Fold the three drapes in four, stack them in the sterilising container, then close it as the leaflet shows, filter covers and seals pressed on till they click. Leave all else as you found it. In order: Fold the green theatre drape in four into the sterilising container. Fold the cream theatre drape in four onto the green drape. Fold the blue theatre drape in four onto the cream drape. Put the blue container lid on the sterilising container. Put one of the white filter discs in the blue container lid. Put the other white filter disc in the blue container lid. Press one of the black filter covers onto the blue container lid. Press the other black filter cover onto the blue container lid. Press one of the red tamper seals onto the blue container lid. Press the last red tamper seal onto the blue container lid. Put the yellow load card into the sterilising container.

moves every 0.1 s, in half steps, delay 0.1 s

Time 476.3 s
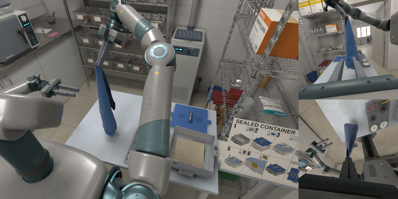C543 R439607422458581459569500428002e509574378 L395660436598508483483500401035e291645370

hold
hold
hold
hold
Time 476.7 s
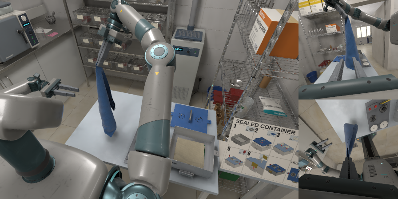C543 R439607422458581459569500428002e509574378 L395660436598508483483500401035e291645370

hold
hold
hold
hold
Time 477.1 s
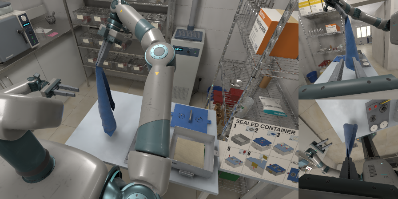C543 R439607422458581459569500428002e509574378 L395660436598508483483500401035e291645370

hold
hold
hold
hold
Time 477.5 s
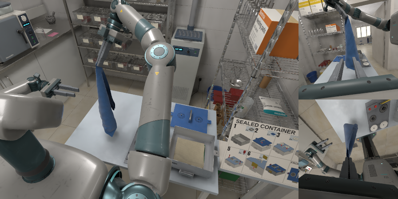C543 R439607422458581459569500428002e509574378 L395660436598508483483500401035e291645370

hold
hold
R506500495509492493500 L502500496
R508500495519484488500 L502502496500500502500e504512502
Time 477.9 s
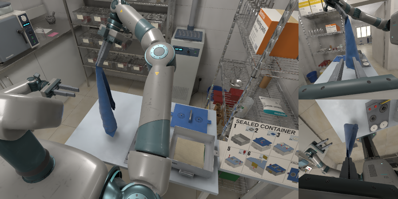C543 R439607422458581459569500428002e509574378 L395660436598508483483500401035e291645370

R509500493526476481500 L502504496e506518501
R509500493530472479500 L500504496e506518501
R509500493532470479500 L500506496500500502500e506518501
R512500497532470479500 L500504498502500502500e506518501
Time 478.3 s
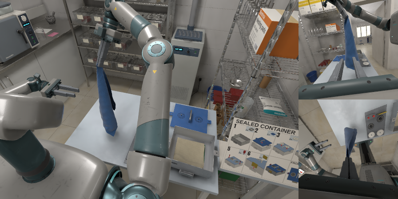C543 R439607422469589465577502436002e506570376 L395661435598509483483500401035e291647370

R512500497532470479500 L502504498e506518501
R510500499532472479500 L502504498502500502500e506518499
R508498497532472479500 L502504498500500502500e508518503
R508498497530470481500 L502506496e508518503
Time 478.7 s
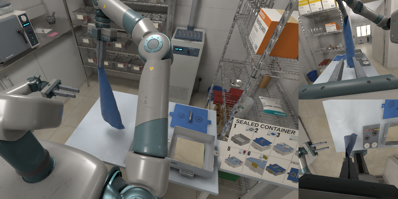C543 R441608422483596476585502448002e504564373 L394662436598509484483500401035e291649370

R508496497529466487500 L502506496500500502500e508518503
R506498497523460494500 L502506496e508520501
R506498497520456498500 L502506498e508520501
R504498498518456498500 L502506498500500502500e508520501
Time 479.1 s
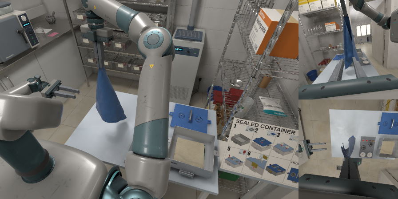C543 R442608422496600492594501466002e505559369 L394663435598510483483500401035e292651369

R504498498518456500500 L502506498e508520501
R502498498518456500500 L502504498e508522499
R502498496516454500500 L502506496e508522499
R502498498516454500500 L502506496500500502500e510522503
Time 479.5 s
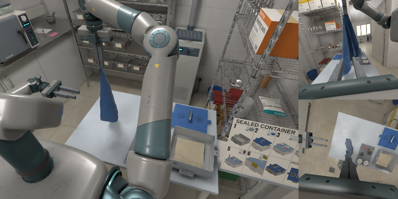C543 R442608422497600501599503490002e509558368 L394664436598511484483500401035e293654369

R502498498516454500500 L502506496e510522501
R500498498518456500500 L502506498e510522501
R502498498518456500500 L502506498e510522501
R500498496516456500500 L502504498502500502500e510522501
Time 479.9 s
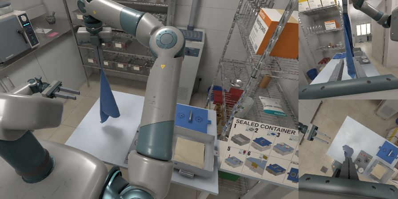C543 R442608423496599509599503516002e513558367 L394666435598512483483500401035e294657368

R502496496512454501500 L502504496e510522501
R502498498506452501500 L502504496e510520501
R500498496502450500500 L502506496500500502500e508516501
R502498498502450500500 L502506498
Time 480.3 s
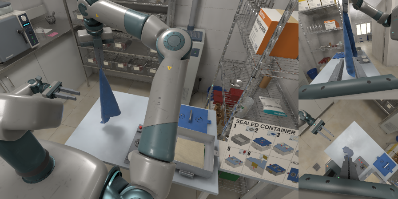C543 R442608423493599515593501537002e517559367 L394667435598513484483500401035e295660368

R502498498500450500500 L502506498500500502500
R502498496500452500500 L502504498
R502498496500452500500 L502504496
R502498496500450500500 L502504496500500502500
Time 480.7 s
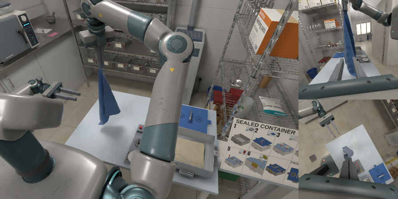C543 R442608423489599513577501563002e519563369 L394668436598513484483500401035e295661368

R502498496500450500500 L502506496
R502498496500450500500
R502498496500450500500 L502504498500500502500
R502498496500450500500 L502504498
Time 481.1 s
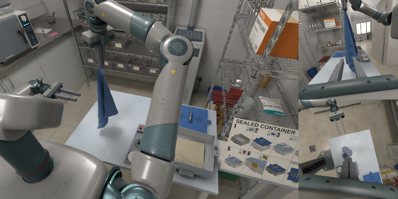C543 R442608423486599509557501582002e519566371 L394669435598514484483500401035e295661368

R501498494500450502500 L502506498502500502500
R501498494500452500500 L500506496502500502500
R501498494500452500500 L500506496
R502498496502454500500 L502506496500500502500
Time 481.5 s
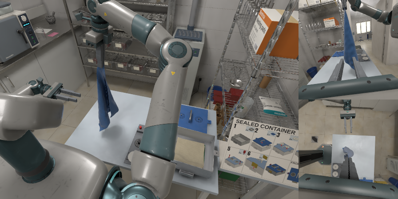C543 R442608423484599505536501593002e519569373 L395670435598515484483500401035e295661368

R502498496502454498500 L502506498500500502500
R502498496500454498500 L502506498
R502498496500454498500 L502506498
R502498496500456498500e481508508 L502506498
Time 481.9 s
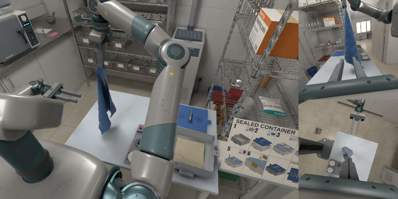C543 R442608422483599501508500600002e517572375 L394672435597516484483500401035e295661368

R502498496502456498500e482496502 L502508496500500502500
R502498496502456498500e482488498 L502508496
R502498496502454498500 L502508496
R502498496500454498500 L500506496
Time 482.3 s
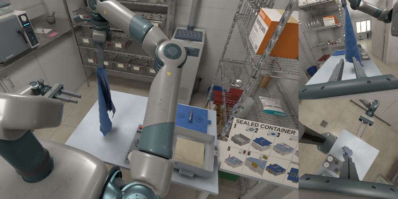C543 R442608422485599497483500599002e515571375 L395673435597517484483500401035e295662368

R502500496500454498500e476496502 L500506498
R504500496500456498500e478490498 L502506498
R504498496500456498500 L502508498500500502500
R504496496500458500500e478490498 L502506496
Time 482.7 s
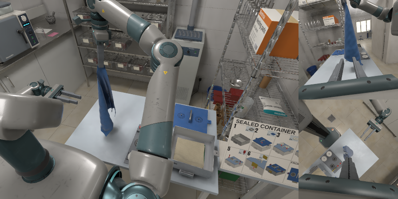C543 R441608422487599494459501591002e512570375 L394675436597517484483500401035e296662368

R504496496500468500500 L502504496
R502498496
hold
hold
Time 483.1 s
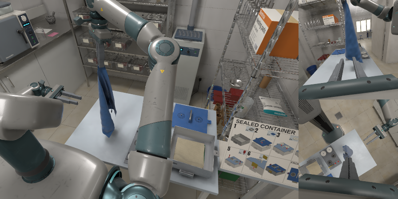C543 R442608422489599491443501582002e510569375 L394676435597518484483500401035e296662368

hold
hold
hold
hold
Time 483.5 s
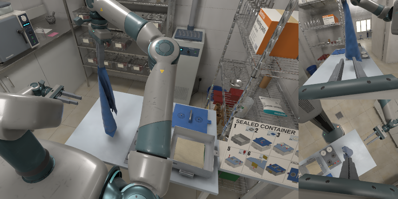C543 R442608422489599491442501581002e510569375 L394676435597518484483500401035e296662368

hold
hold
hold
hold
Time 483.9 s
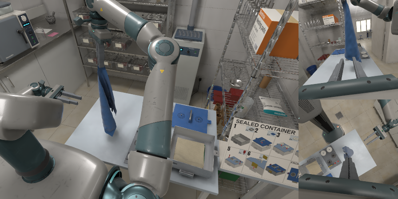C543 R442608422489599491442501582002e510569375 L394676435597518484483500401035e296662368

hold
hold
hold
hold
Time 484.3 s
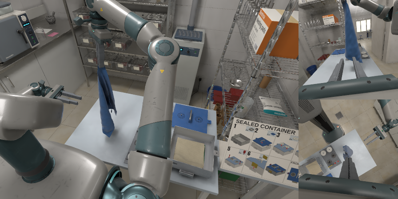C543 R442608422489599491442501582002e510569375 L394676435597518484483500401035e296662368

hold
hold
hold
hold
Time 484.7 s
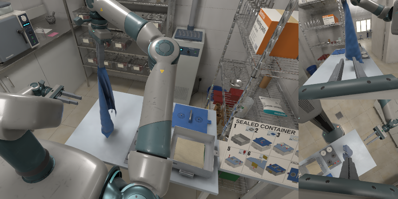C543 R442608422489599491442501582002e510569375 L394676435597518484483500401035e296662368

hold
hold
hold
hold
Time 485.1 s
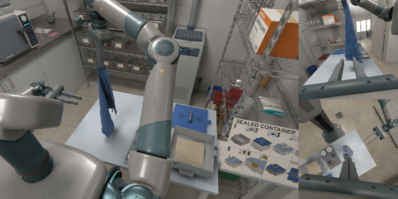C543 R442608422489599491442501582002e510569375 L394676435597518484483500401035e296662368

hold
hold
hold
hold
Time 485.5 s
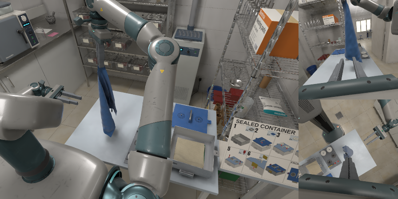C543 R442608422489599491442501582002e510569375 L394676435597518484483500401035e296662368

hold
hold
hold
R502498496500506500500 L503498494514500499495
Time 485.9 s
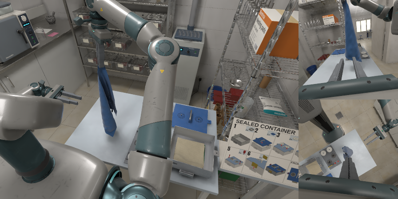C543 R442608422489599491442501582002e510569375 L394676435597518484483500401035e296662368

R502498498502514500500 L507498489530502497500
R502498498502520500500 L509500485542502496500
R502496496502522500500 L509500485546504496500
R502498496500524500500 L511500485546504496500
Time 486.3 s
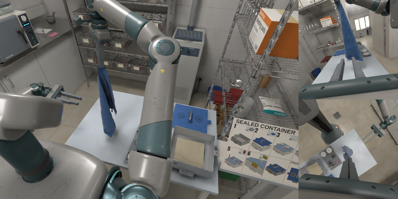C543 R442608422489599493448500586002e511568374 L395676434597518486483515403030e295663366

R502498496500524500500 L511500485546504496500
R502498498500524502500 L511500485546504496500
R502498498500524502500 L509500485546504496500
R502496496500524502500 L508500483546504496500
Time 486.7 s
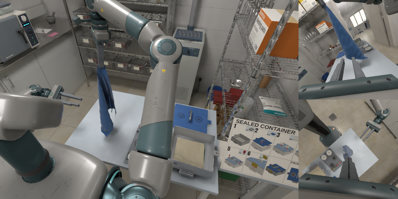C543 R441608422488599494460500592002e512567374 L397676432597519488481539410030e294665363

R502496496500524500500 L511500485548504495500
R502496496502524500500 L511500485548502495500
R502498498502524500500 L511500485546502496500
R504498498502524500500 L511500485546504496500
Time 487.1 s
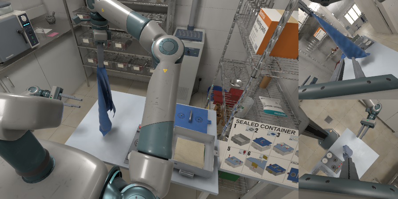C543 R441608422487599496472500596002e513566373 L398677430598520492481561423030e294667360

R502498498500524500500 L510498483546504496500e498514484
R502498496500522500500 L510498483546504496500e500516484
R502498496500522500500 L509498485546504498500
R502498496500522500500 L510500483546504498500
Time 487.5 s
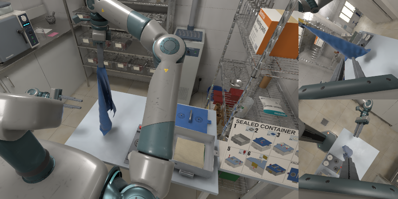C543 R442608423486599498485500599002e514565372 L399677428598519495481579442030e293669357

R502498496500524500500 L510500483546504500500
R502498498500524500500e499490492 L512500483546504502500
R502498498500522500500 L512500483546504502500
R502498498502522500500 L514500481546504502500
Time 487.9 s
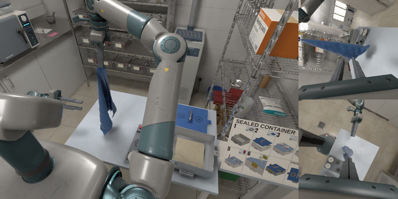C543 R441608423487599500498500600002e515564371 L401677426598520498480591464030e293672354

R502498496500522500500 L512500481546504502500
R502498496500522502500 L512500481546504502500
R504498496500522502500 L512500483546504502500
R504498498500522500500 L514500481546504502500
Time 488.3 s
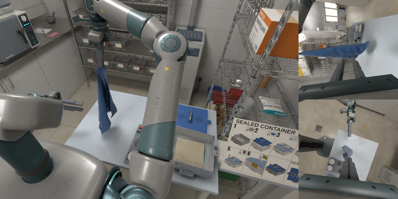C543 R441608423486599501509500600002e515562370 L403678424598521501479597489030e294675351

R504498498500522500500 L514500483546502502500
R502496498500522500500 L514500481546502502500
R500496496502522500500 L512500483546504502500
R502498496502522500500 L512500483546504502500
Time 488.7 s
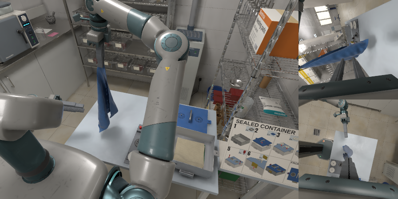C543 R442608423487599503521500598002e515561369 L405678421598521505478597514030e295679347

R502498496502522500500 L512498483546504502500
R504500498500522500500 L514500481546504502500
R502498498500522500500 L512500483547504504500e510522481
R502498498500522500500 L514500481545504504500e508520483
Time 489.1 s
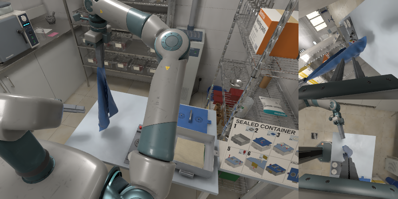C543 R442608423487599505532499595002e516560368 L406678419598521508478591536030e297683344

R502498496500522500500 L514500483545504506500
R502498496500522500500 L516500482545504508500
R502498496500522500500 L516498482545504508500
R502498496500522500500 L516498482545504508500
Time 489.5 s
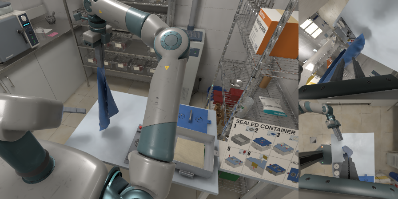C543 R442608423488599506544500590002e515559367 L409679416597522511476576560030e298686341

R502498496500522500500 L514500483547504507500
R502498496500522500500 L514500483547504507500
R502498496500522500500 L516500482545504508500
R502498498500520500500 L516500482545504508500
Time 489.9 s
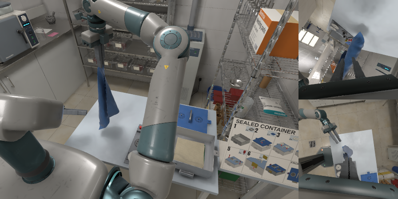C543 R442608423489599507555500584002e515557366 L411679414596522515475557578030e299689338

R502498498502520502500 L517500484545504508500
R502498498502522502500 L517498484547504507500
R504496496500522500500 L516498482545504508500
R504496496500522500500 L516498482545504508500
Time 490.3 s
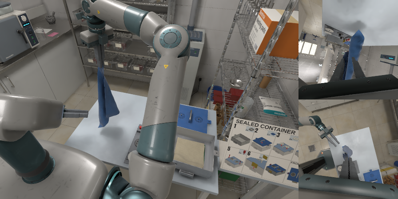C543 R442608423490599509564500577002e515556365 L413679412596522518475535590030e301692335

R502498496500520500500 L514500483545504508500
R502498498500522500500 L514500483545504508500
R502498498500520500500e491488493 L514498483543504506500
R502498498500516500500 L513498487533504505500
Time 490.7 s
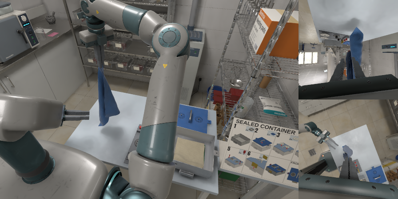C543 R442608423491599510573500569002e514555364 L415680409595522521476511596030e303696332

L507498491518502502500
hold
hold
L502498498
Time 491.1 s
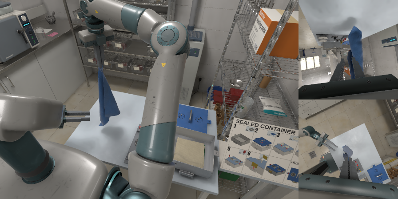C543 R442608423492599510576500565002e514553363 L416680408595521523477500597030e305697330

hold
hold
hold
hold
hold
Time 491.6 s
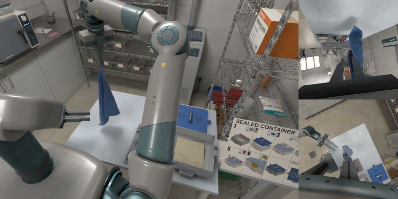C543 R442608423492599510576500565002e514553363 L417680408595521523477500597030e305697330

hold
hold
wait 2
L520502500502498500494
L540506500502498498500
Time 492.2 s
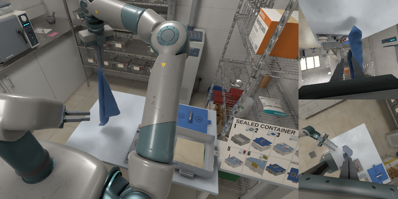C543 R442608423492599510576500565002e514553363 L417680408595521523477500597030e305697330

L556508501502496496500
L562510502
L564510502500496496500
L562510502502496496500
